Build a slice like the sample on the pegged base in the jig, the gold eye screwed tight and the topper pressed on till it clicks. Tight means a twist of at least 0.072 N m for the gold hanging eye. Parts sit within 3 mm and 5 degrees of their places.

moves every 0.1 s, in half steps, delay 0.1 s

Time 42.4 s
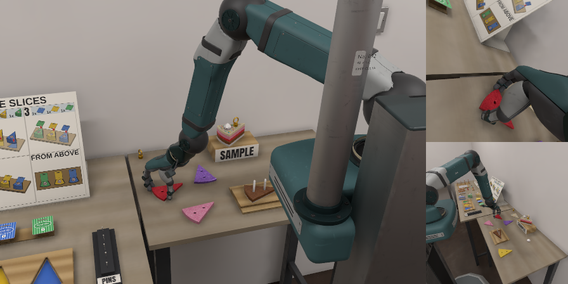C530 R466690504500600501420499560057t515509624i521579625m504583625e517556471

Rt500507500i500498500m500498500
R498498500i500497500m500497500
R498488500
R502476500
R508458500500502500500
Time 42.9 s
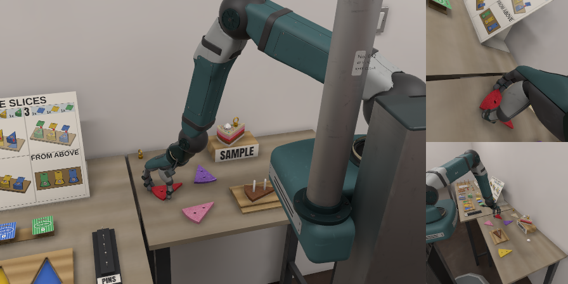C530 R465689504500600501420499560055t515511624i521579625m504584625e517555470

R516442500
R538432496500504500500
R558430495500508500500
R578448493500510500500
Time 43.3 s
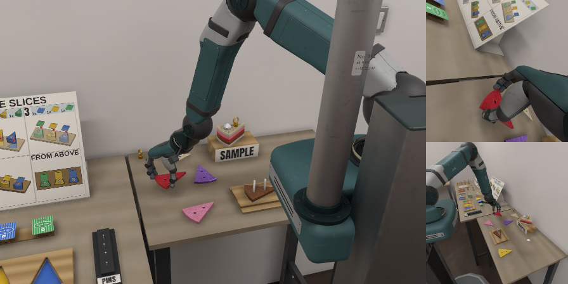C530 R472676504499600501421499562055t515511624i521579625m504583626e524539468

R595470494500512498500
R603488494500514498500
R605498493500514498500
R605500491500516498500
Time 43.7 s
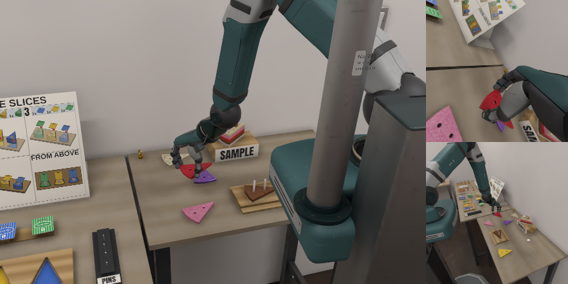C530 R489670502499600501427499568055t515511624i521579625m504583626e530532469

R605500493500518498500
R607504495500520498500
R603504496500520498500
R593508496500518498500
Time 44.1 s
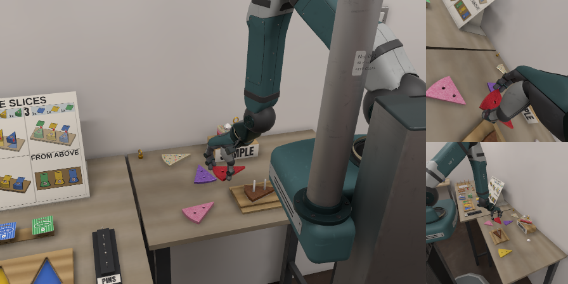C530 R514670500499600501438499578055t515511624i521578625m504583626e540530476

R581512497500516498500
R561514499500514498500
R541512499500510500500
R522506499
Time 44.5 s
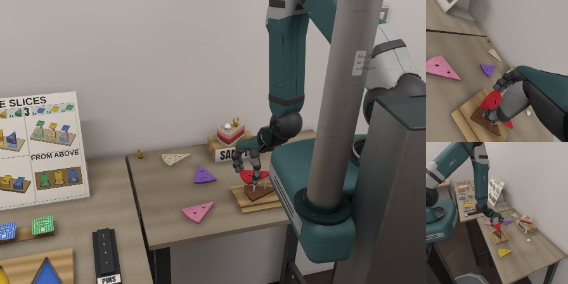C530 R529672499500600500447500585055t515511624i521578625m504583626e545532482

hold
R502500502500500498500
hold
hold
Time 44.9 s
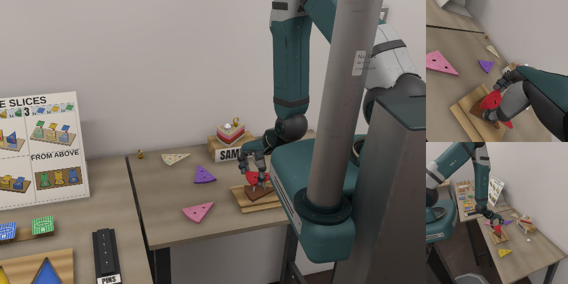C530 R531673499500600500448500585055t515511624i521578625m504583626e546532482

R500504500502498500500
R500508502502496498500
R500510502
R500510500
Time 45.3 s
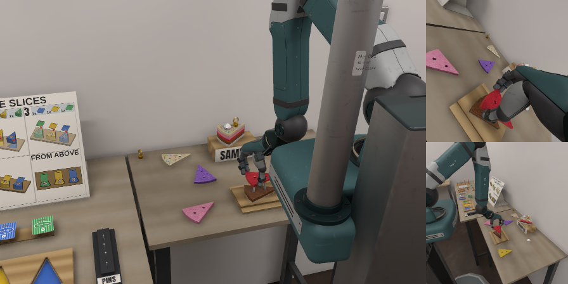C530 R531674500501600501447500585055t515511624i521578625m504583626e546533482

R500510498
R500514500
R500522500
R500528500
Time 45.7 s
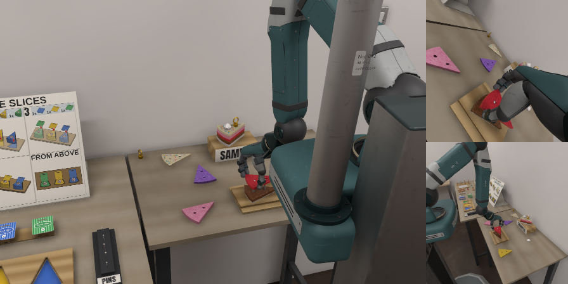C530 R531677500502600501446500584055t515511624i521578625m504583626e544537485

R500528500
R500524500
R502514500
hold
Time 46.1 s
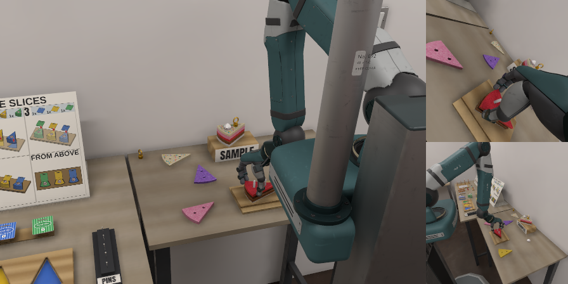C530 R531682500502600501446500584055t515511624i521578625m504583626e543542487

hold
R500500500
Rt499504500
Rt500501500i500499500m500499500
Rt500499500i500501500m500501500
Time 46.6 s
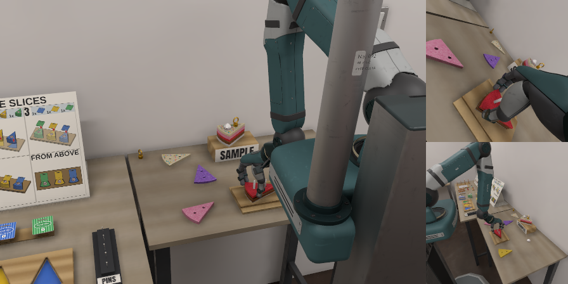C530 R531683500502600501446500584055t515511624i521578625m504583626e543543487

Rt500497500i500504500m500504500
Rt500495500i500506500m500506500
Rt500494500i500511500m500507500
Rt500496500i500508500m500503500
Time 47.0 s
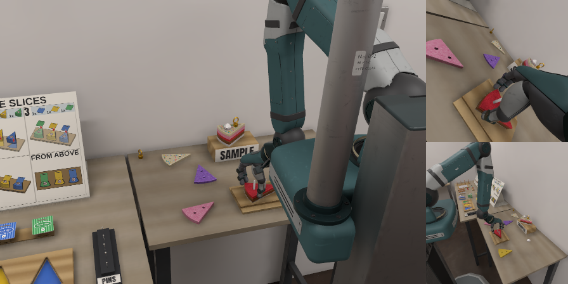C530 R531683500502600501446500584063t515507624i521583625m504588626e543543487

Ri500504500
R500498500
R500484500
R500466500
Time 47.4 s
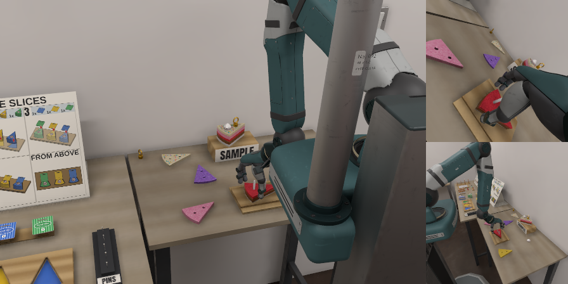C530 R531682500502600501446500584070t515504624i521589626m504590626e543541487

R495450497505498503500
R488444492510496506500
R476460485517492511500
R465480479521488514500
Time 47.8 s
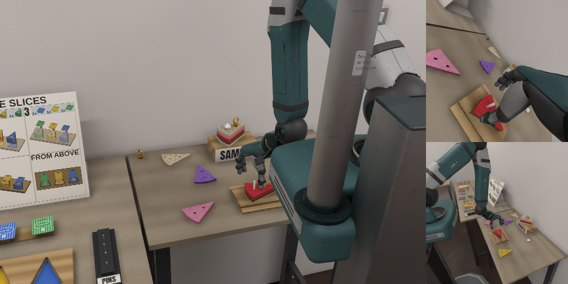C530 R529672499498600506445494583070t515504624i521589626m504590626e543533481

R455492473524484517500
R446494469523482520500
R433496464516480517500
R420500460510476510500
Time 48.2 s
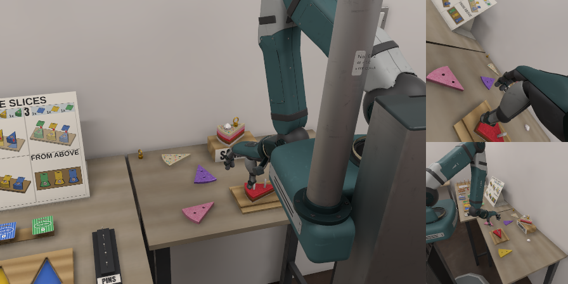C530 R519669493484596521437474573070t515504624i521589626m504590626e533541479

R413512460500474502500
R413524460490476494500
R427536465482480485500
R439542472481484480500
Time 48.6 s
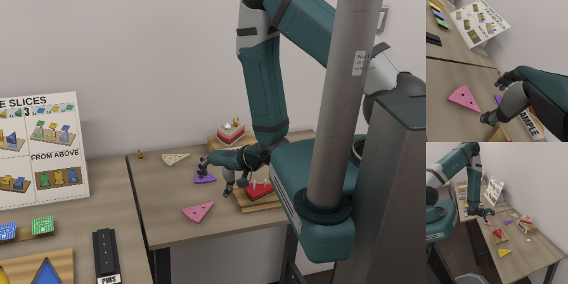C530 R503672486481596518426474562070t515504624i521589626m504590626e525542472

R451542480481488480500
R459536482484492481500
R471526488489494486500
R482518492492496490500
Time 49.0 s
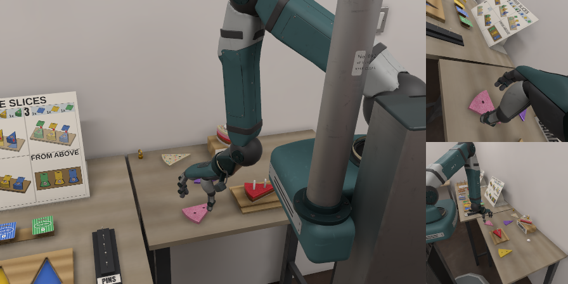C530 R491682480496600503418495557070t515504624i521589626m504590626e519543465

hold
hold
hold
hold
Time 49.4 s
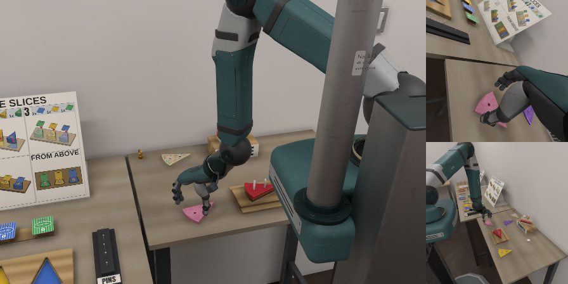C530 R490683480499600500417499556070t515504624i521589626m504590626e519543465

R500518500
R500536498
R500534498
R500522500
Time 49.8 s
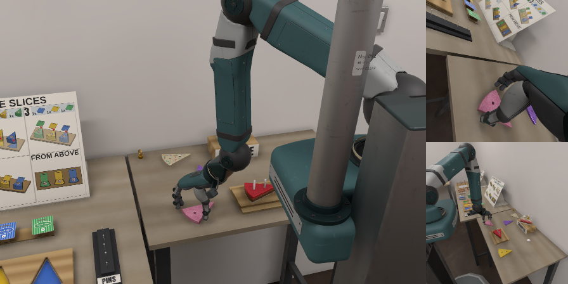C530 R490688479499600500417499556070t515504624i521589626m504590626e517547466

R502512500
hold
Rm501499500
hold
Rt500505500i500496500m500495500
R500500500
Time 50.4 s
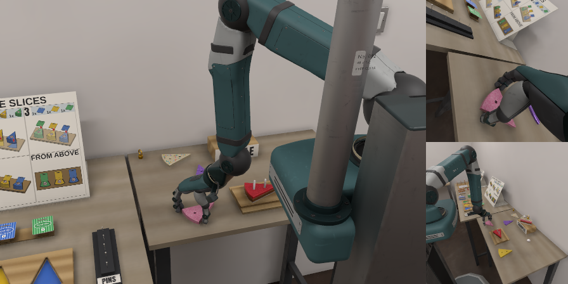C530 R490690479499600501417499556069t515505624i521588626m504589625e516550466

Rt500505500i500496500m500495500
Rt500505500i500496500m500495500
Ri500495500m500495500
Rt500504500m500495500
Rt500499500i500495500m500500499
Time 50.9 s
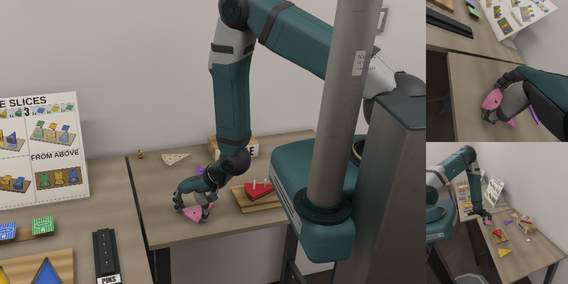C530 R490690479499600500417499556058t515510624i521582626m504583625e516550466

Rt500501500i500499500m500499500
Rt500505500i499498500m500498500
R500500500t500510500i499496500m500497500
Rt500511499m500496499
R500498500i500494499m500495499
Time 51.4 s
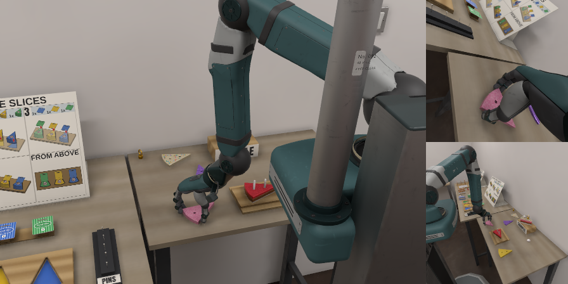C530 R490690479499600500417499556057t515510624i521580626m504583625e516550466

R500488500
R502474502
R511458506500502500500
R523444511500506500500
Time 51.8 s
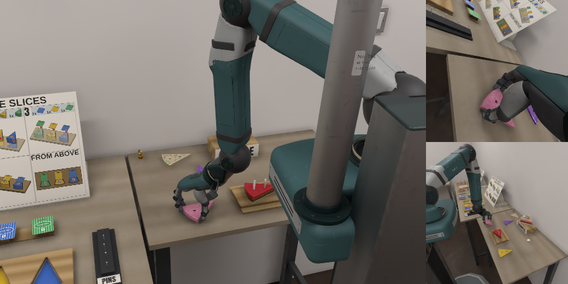C530 R490686480499600500417499556054t515511624i522579625m503583625e518544466

R543436519500512500500
R562436530500516500500
R578448538500522500500
R587466542500526500500
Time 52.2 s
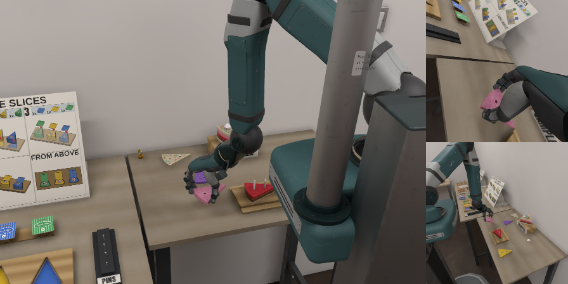C530 R498674484499600501422499563054t515511624i522578625m503583625e526534466

R594486547500528498500
R595500549500530498500
R587508544500528500500
R578512538500524500500
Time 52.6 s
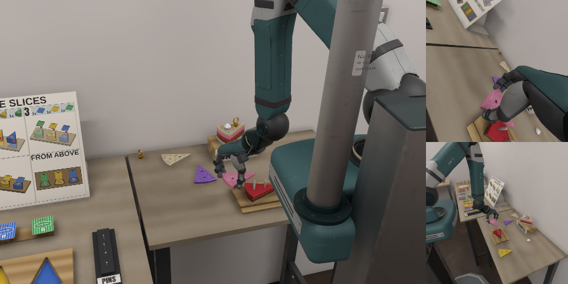C530 R520670494499600500439499579054t515511624i522578625m503583625e541530477

R562512530500520498500
R542508522500514498500
R523504513
hold
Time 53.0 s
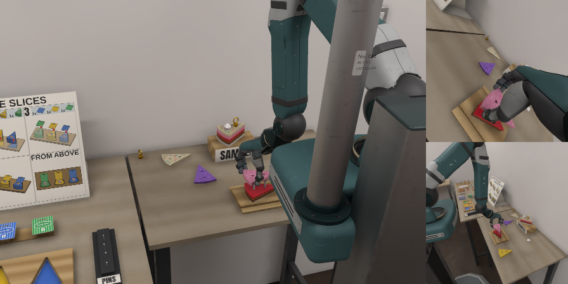C530 R530672499499600500449500586054t515511624i522578625m503583625e546532482

R502500502
hold
hold
R500504500502498500500
R502510498502496498500
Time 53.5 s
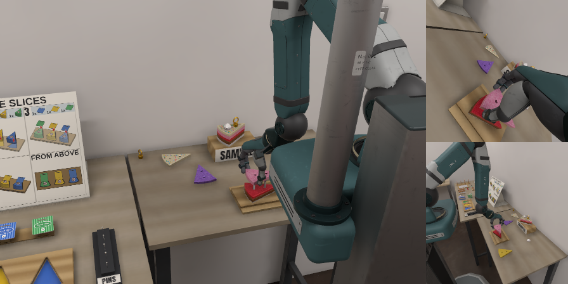C530 R531673500500600501449499586054t515511624i522578625m503583625e546532482

R502512498
R500510498
R500508498
R500510500m502494500
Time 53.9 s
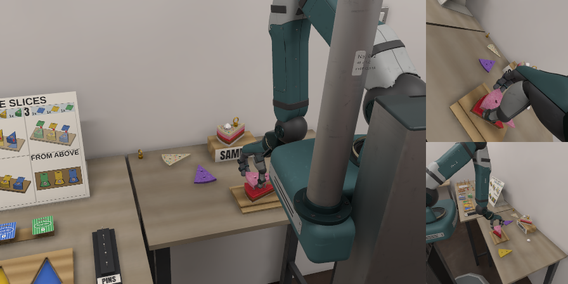C530 R531675499500600501448500585054t515511624i522578625m503583625e545535483

R500516500
R500522500
R500524500
R500520500
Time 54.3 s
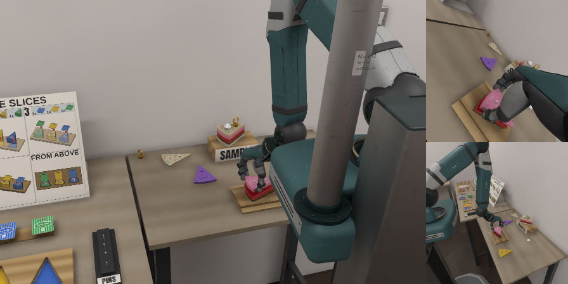C530 R531679499500600501448500585054t515511624i522578625m504583626e544538485

R500512500
R500504500
hold
hold
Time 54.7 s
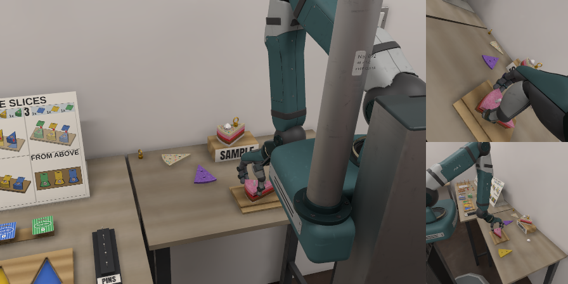C530 R531681499500600501448500585054t515511624i522578625m504583626e543541487

Rt500507500i499498500m500496499
Rt500502500i500499500m500499500
Rt500499500i500501500m500501500
Rt500497500i500503500m500503500
Rt500495500i500505500m500505500
Rt500493500i499511500m501508500
Rt500496500i499508500m500504500
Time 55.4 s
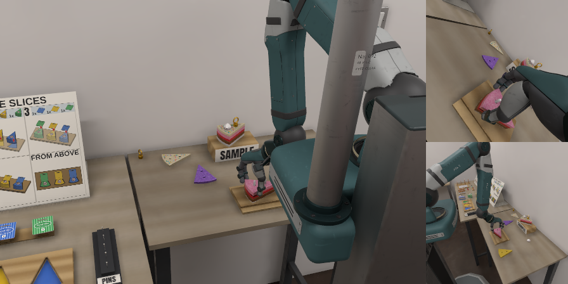C530 R531681499500600501448500585063t515507624i522582625m504587626e543541487

hold
R500496500
R500482500
R498468502502500502500
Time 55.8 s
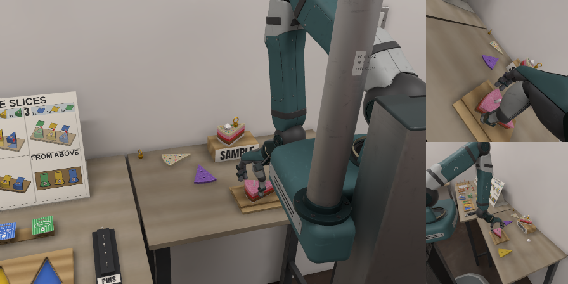C530 R531681500500600501448500585070t515504624i521589625m504590626e543541486

R488456509507498505500
R474454520512496508500
R456466534521494512500
R442482543526492517500
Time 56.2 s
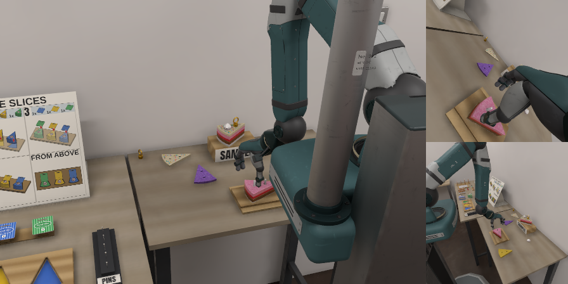C530 R528672502497600506447494584070t515504624i521589625m504590626e545533482

R430492552527492519500
R423494558524492517500
R421496560517492513500
R421496560510494508500
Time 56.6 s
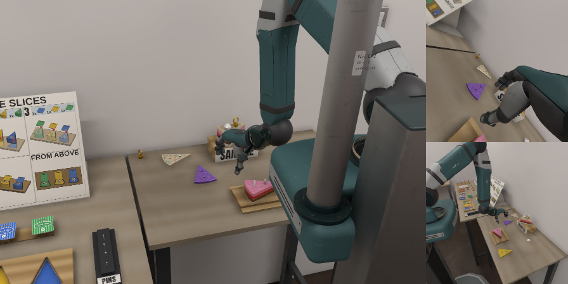C530 R513669514484596524444471578070t515504624i521589625m504590626e539538482

R418498563505494505500
R418504563500494500500
R418512563493494495500
R420520563488496492500
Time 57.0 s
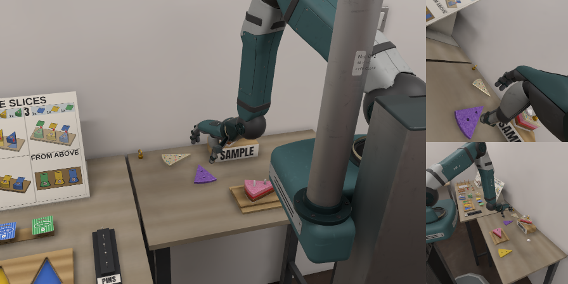C530 R493669529480595526441467574070t515504624i521589625m504590626e534544482

R421532562483496487500
R427540559478496482500
R434542553477496480500
R444540545480498482500
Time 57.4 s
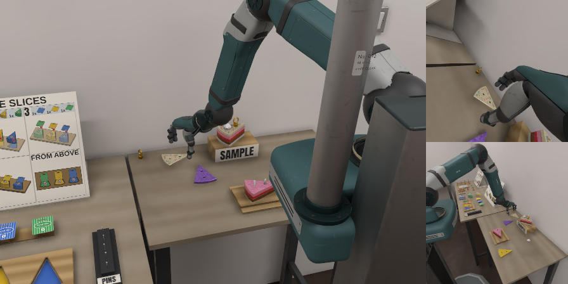C530 R478676540489598514437482575070t515504624i521589625m504590626e531551483

R460530533485500487500
R474518522490500492500
R488508511
R497502503
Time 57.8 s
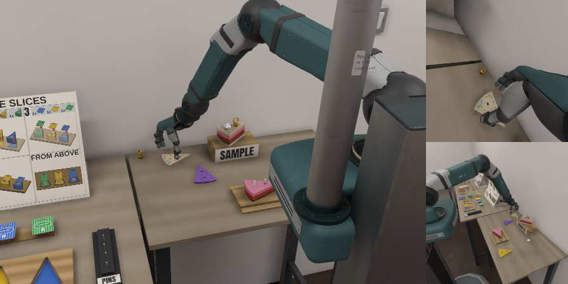C530 R469683548499600501435498576070t515504624i521589625m504590626e528563485

R500500500500500500500
hold
hold
R500514500
R500526500
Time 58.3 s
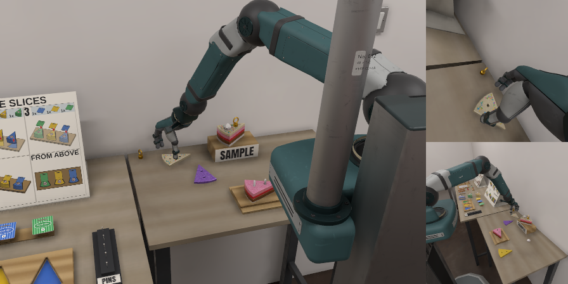C530 R468683548499600501435499576070t515504624i521589625m504590626e527564485

R500530500
R500526500
R502520500
R502514500
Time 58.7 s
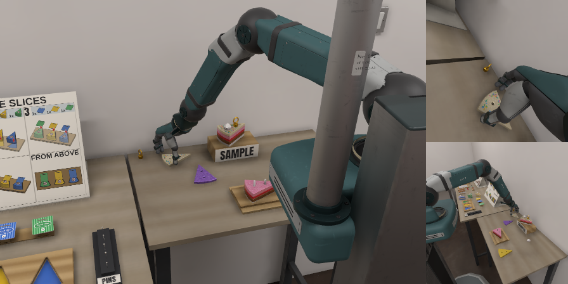C530 R468690548500600501435499576070t515504624i521589625m504590626e527569486

hold
hold
Rt500506500i500495500m500495500
R500502500
Rt500506500i500495500
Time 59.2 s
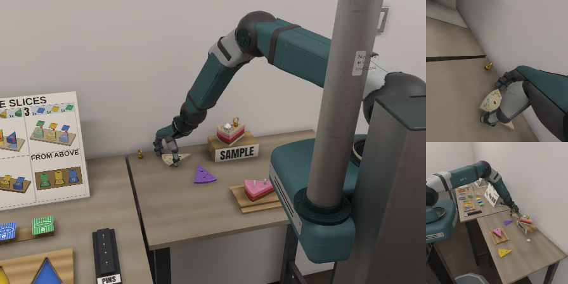C530 R468690548499600501435499576067t515506624i521587625m504588626e527570486

Rt500506500i500495500m500495500
Ri500495500m500495500
Rt500505500i500495500m500495500
Rt501500500i500495500m500499500
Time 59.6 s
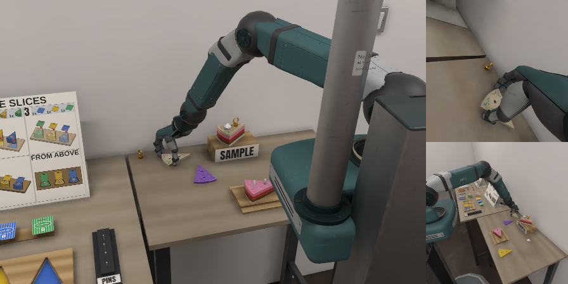C530 R468690548499600501435499576058t515510624i521582625m504584626e527570486

Rt500503500i500499500
Rt501508500i500498500m500498499
R500502498
R500500498i500497500m500497500
R500490500i500496500
R502478500
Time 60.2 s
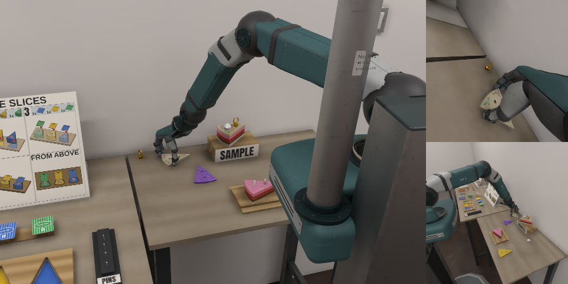C530 R468690548500600501435499576055t515511624i521579626m503583626e527569486

R511460494m501496499
R523450483
R542448466500502498500
R562450454
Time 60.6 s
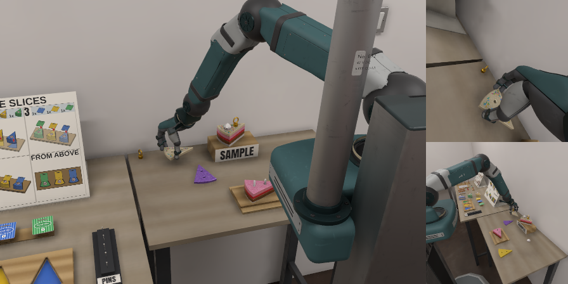C530 R473680544500600501435499576055t516511624i522579626m504583625e529557484

R570454448500504498500
R574460443
R577470440498504498500
R580480437498504498500t499507500
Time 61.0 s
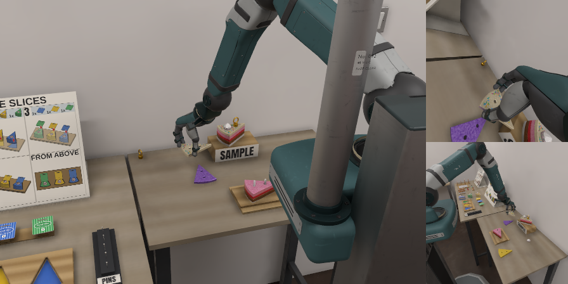C530 R489671532500600501437499578055t516511624i522579626m504583625e535540480

R580490437500504498500
R580496437500504498500
R582502437498506498500
R582504437498506498500
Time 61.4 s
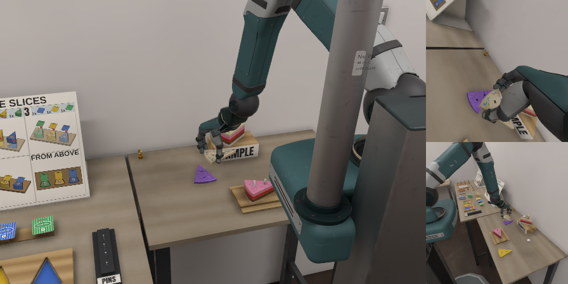C530 R505670520500600502439499579055t515511625i522579626m504583625e539534479

R582506437500506498500
R579508440500506498500
R572510445498508498500
R564510453498506498500
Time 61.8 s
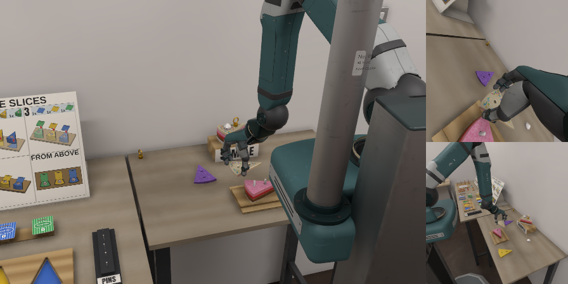C530 R524671505501600501444500583055t515511625i522579626m504583625e544531480

R548508465500504498500
R532506477500504498500
R516504490
R505502497
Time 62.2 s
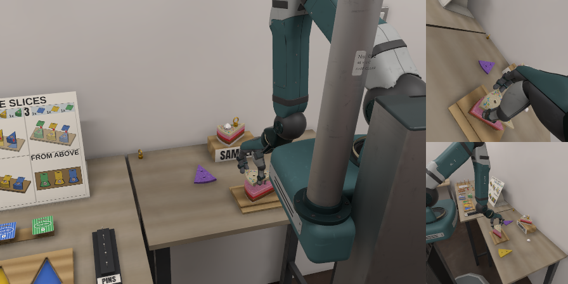C530 R531672500502600501446501584055t515511625i522579626m504583625e546532481

hold
hold
R500506502
R499512504498500498500
R499514504
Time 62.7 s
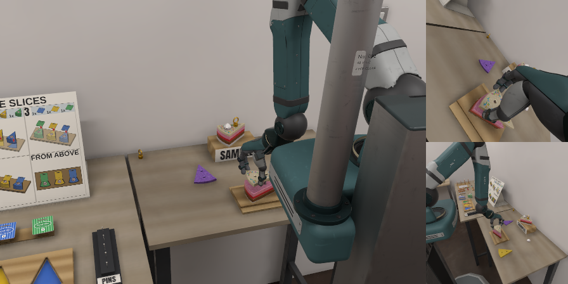C530 R531674500502600500446501584055t515511625i522579626m504583625e546533482

R500514500
R500516500t501507499i499497499
R500518500
R502512500
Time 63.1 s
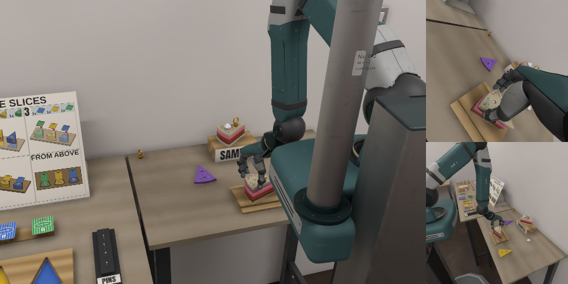C530 R531677500503600499446502584055t515511625i522579625m504583625e545536484

R500504500
R500500500
hold
Rt500505500i499498500m501497500
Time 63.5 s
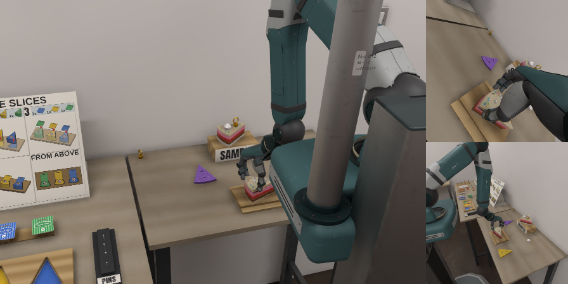C530 R531678500503600499446502584055t515511624i521579625m504583625e544537485

Rt500502500i500499500m500499500
Rt500499500i500501500m500501500
Rt500497500i500503500m500503500
Rt500495500i500505500m500505500
Rt500493500i500511500m500508500
